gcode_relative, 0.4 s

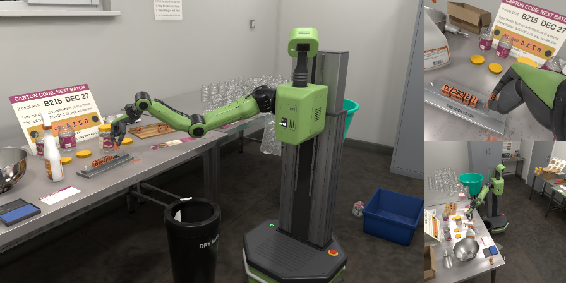R 637 -549 92, 30 7 -95, 20 -98 -1, 5, tips 16 33 124, 16 59 126, 6 45 63, -10 43 56. Base. Camera 1423 780 614, -68 -65 -33, -69 73 -1

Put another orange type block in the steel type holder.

G91 G1 X3.8 Y0.7 Z-19.7 A-1.2 B-0.9 C0.5 S0.0
